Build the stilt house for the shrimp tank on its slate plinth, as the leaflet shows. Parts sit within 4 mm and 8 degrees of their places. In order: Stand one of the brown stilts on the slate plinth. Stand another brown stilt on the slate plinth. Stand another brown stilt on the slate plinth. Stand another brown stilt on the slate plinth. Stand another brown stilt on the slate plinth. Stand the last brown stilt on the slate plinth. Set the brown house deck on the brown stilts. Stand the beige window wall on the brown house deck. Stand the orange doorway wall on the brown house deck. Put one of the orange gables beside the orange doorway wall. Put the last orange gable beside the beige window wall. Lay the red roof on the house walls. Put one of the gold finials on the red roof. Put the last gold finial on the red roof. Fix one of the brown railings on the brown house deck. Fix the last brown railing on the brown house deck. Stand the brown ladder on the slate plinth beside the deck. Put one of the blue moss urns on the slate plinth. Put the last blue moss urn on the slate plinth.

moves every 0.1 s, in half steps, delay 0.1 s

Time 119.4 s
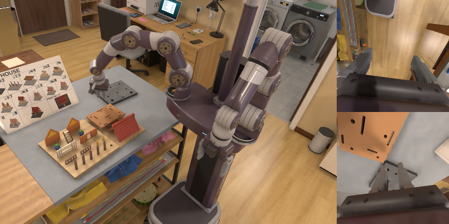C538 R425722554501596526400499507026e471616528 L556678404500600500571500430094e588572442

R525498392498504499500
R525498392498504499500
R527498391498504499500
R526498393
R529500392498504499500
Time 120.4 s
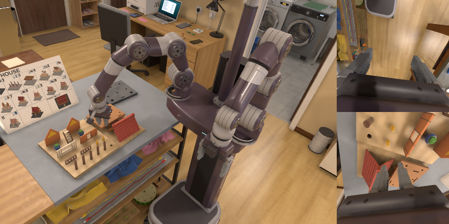C538 R438722496503597526401500514026e477613496 L556678404500600500571500430094e588572442

R523514414498504499500
R517518442
R511514468
hold
hold
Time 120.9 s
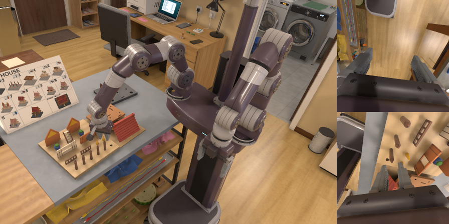C538 R443726476504597525401500516026e479617485 L556679404500600500571500430094e588572442

R502500501
hold
R500508500
R500522500
R502538501
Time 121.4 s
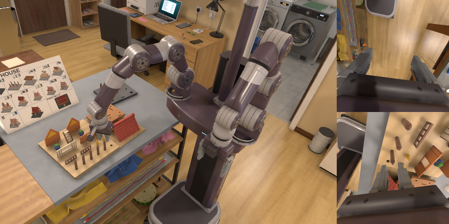C538 R443727476504597525401500516026e479618485 L556678404500600500571500430094e588572442

R501554503
R501554503
R502538501
R502520501
hold
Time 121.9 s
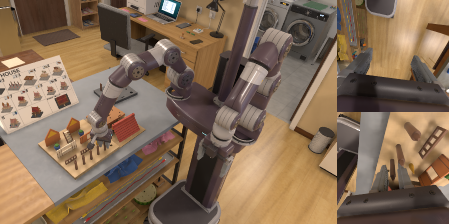C538 R442739476504597525401500516026e475627483 L555678404500600500571500430094e588572442

hold
R502498501
hold
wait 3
R501498503
hold
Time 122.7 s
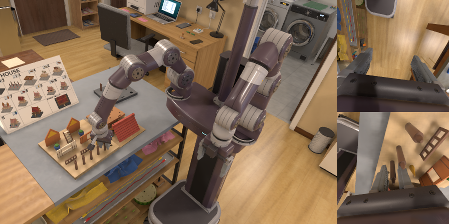C538 R442740476504597525401500516026e475628483 L556678404500600500571500430094e588572442

hold
hold
R502498501500500500474
hold
hold
hold
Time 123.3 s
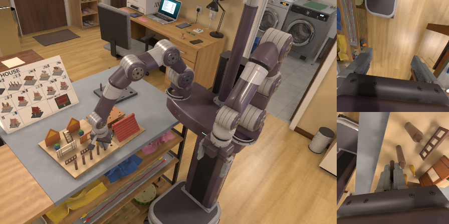C538 R442740476504597525401500516011e475628483 L556678404500600500571500430094e588572442

R502494501
R502488501
R502480501502500501500
R502472501
R502468501
R502466501
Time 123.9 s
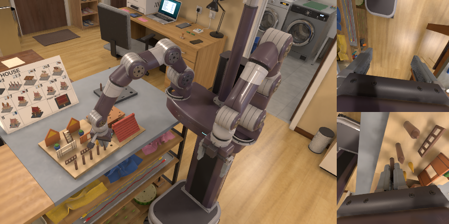C538 R442736476504597525401499516011e476625483 L556678404500600500571500430094e588572442

R499462511501500498500
R496454527
R492454554
R486458580500498500500
R485468597500496500500
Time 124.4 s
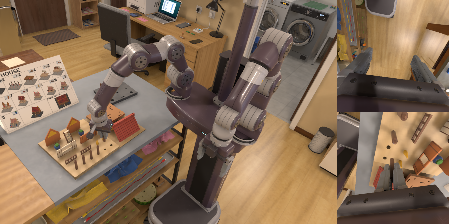C538 R441726482504597525401500516011e478617488 L556679404500600501571500430094e588572442

R484480603
R483490605503496499500
R487496607
R490500606502496501500
R491502607
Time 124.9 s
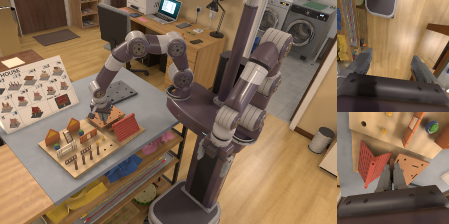C538 R436721512504597525401501513011e476611507 L556678404500600501571500430094e588572442

R491504607502496501500
R491504607
R492504605502496501500
R491504607
R491504607502498501500
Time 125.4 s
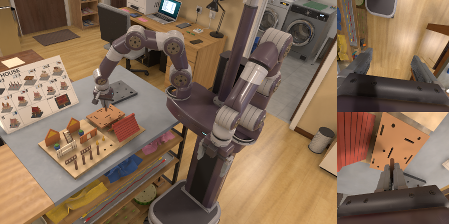C538 R434722538503597525400500510011e475611520 L556678404500600500571500430094e588572442

R491504607502496501500
R491504607
R490504606502496501500
R490504606
R490504606502498501500
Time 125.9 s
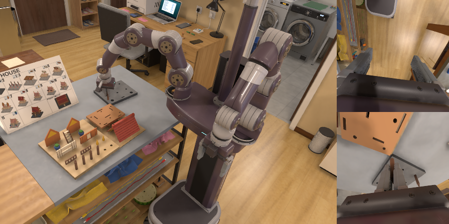C538 R432724567502597525400500507011e473616536 L556678404500600500571500430094e588572442

R491504607502496501500
R491504607
R490504606502496501500
R490506606
R491514602502496501500
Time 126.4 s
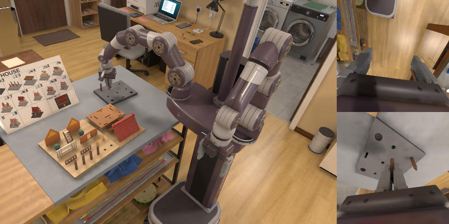C538 R429725596502597525400501504011e472624552 L556678405500600500571500430094e588572442

R490526595
R493534570
R497536534
R500526509
hold
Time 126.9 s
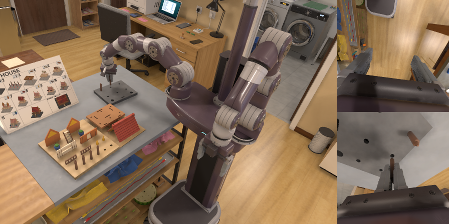C538 R427733617501597526400501502011e471639564 L556678405500600500571500430094e588572442

R501500498
hold
hold
R501504498499500502500
R501508498498500504500
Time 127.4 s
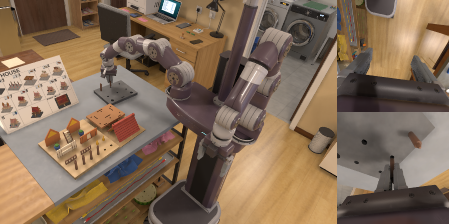C538 R427734617501596526400500502011e470640564 L556678405500600500571500430094e588572442

R501508498
R503506499
R503506499
R503510499
R501514498
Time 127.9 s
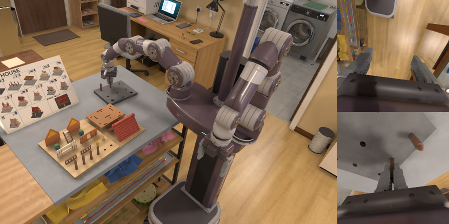C538 R427737617500597526400499502011e471643565 L556678405500600500571500430094e588572442

R501518498
R501510498
R501502498
hold
hold
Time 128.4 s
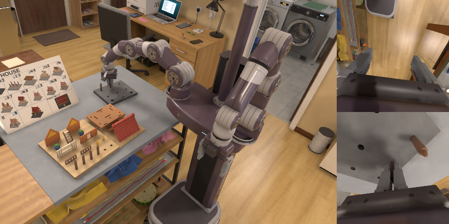C538 R427740617500597526400499502011e470645565 L556678404500600500571500430094e588572442

R501500498500500500515
hold
hold
hold
R503494499
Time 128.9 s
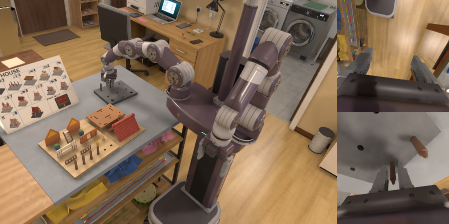C538 R427741617500597526400499502026e470645565 L556678405500600500571500430094e588573442

R503480499
R503464499
R501446498
R501434494
R505438467
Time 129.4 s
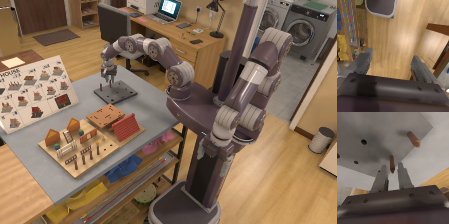C538 R427730616499597526400499502026e471636564 L556678405500600500571500430094e588572442

R508452437
R509468411500502500500
R509484398
R509492393498504499500
R508496395
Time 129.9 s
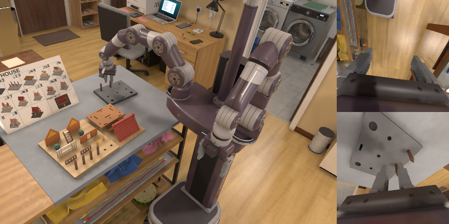C538 R428722594499596526400498504026e472621551 L556678404500600500571500430094e588572442

R509498393498504499500
R510500394498504499500
R511500392
R509498393498502499500
R509498393498504499500
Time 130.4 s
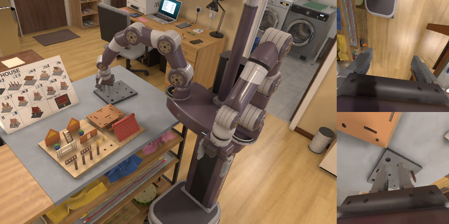C538 R430722565500597526400498507026e473614535 L556678404500600500571500430094e588572442

R510500394498504499500
R510500394
R509500393498502499500
R509498392498504499500
R510498394498504499500
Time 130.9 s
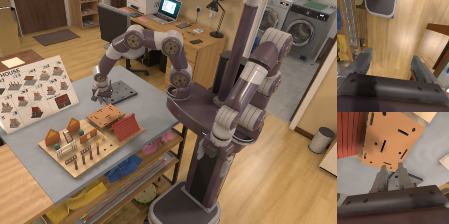C538 R432722536501597526400499510026e474612519 L556678404500600500571500430094e588572442

R509498393
R509500393498504499500
R508500395
R509498393498504499500
R509498393
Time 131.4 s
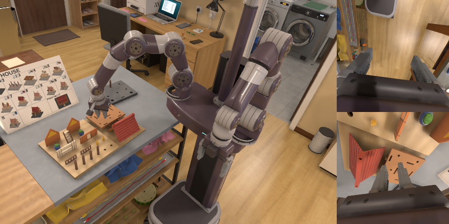C538 R433722510503597525401499512026e474612506 L556678404500600500571500430094e588572442

R509500393499502502500
R509502393499504502500
R508502395
R509506398498504499500
R507512406
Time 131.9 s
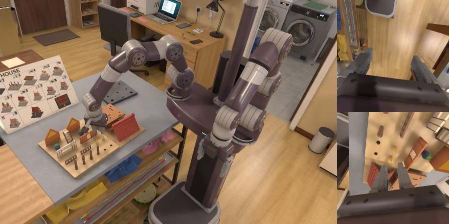C538 R435723479503597526401499516026e476617487 L556678404500600500571500430094e588572442

R505516429
R505516456
R505508480
R502502496
hold
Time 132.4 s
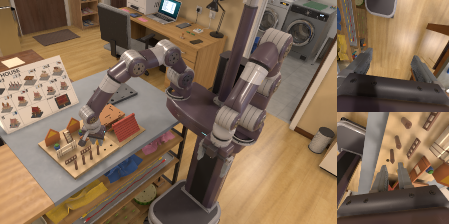C538 R436726468504597525401499516026e476622481 L556678404500600500571500430094e588572442

hold
R501514498
R503532499
R502548501
R499556502
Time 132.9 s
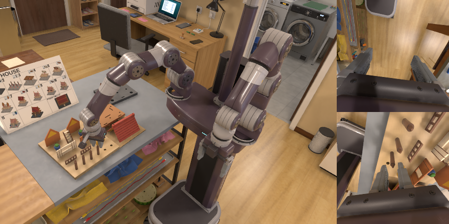C538 R436731468504597525401500516026e475624480 L556678404500600500571500430094e588572442

R501546503
R502530501
R504514502
hold
hold
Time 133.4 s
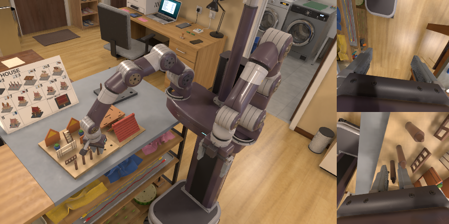C538 R436740468504597525401500516026e472632479 L556678404500600500571500430094e588572442

hold
R500498500498502499474
hold
R502498501500500500500
hold
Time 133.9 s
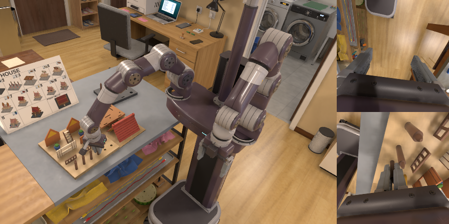C538 R436740468504597524401500517011e472632479 L556678404500600500571500430094e588572442

R502496501
R502490501502500501500
R502484501
R502476501
R502470501
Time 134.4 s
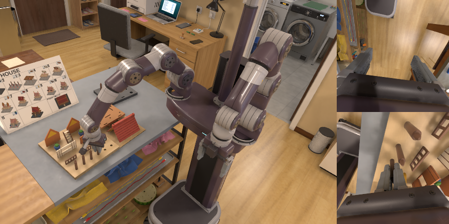C538 R436738468504597525401499517011e473631479 L556678404500600500571500430094e588572442

R502468501
R502464505
R501458521
R501452545
R502456574501498498500
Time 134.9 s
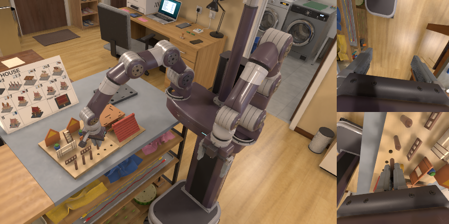C538 R436727473503597525401499517011e475621483 L556679404500600501571500430094e588572442

R503466597
R501476609503498499500
R502486612502496501500
R505496611
R506500613503496499500
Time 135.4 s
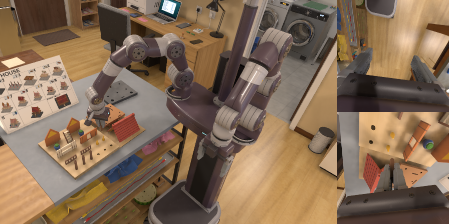C538 R436721498503597525401499514011e476613496 L556678404500600500571500430094e588572442

R504502613
R507504612500498500500
R505502611500498500500
R506504613502496501500
R504504613
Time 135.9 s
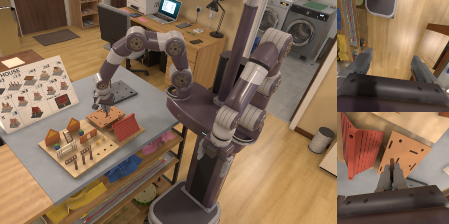C538 R437722528503597525401500511011e476610513 L556678404500600500571500430094e588572442

R505504611502498501500
R505504611503496499500
R505504611
R505502611502498501500
R505502611502496501500
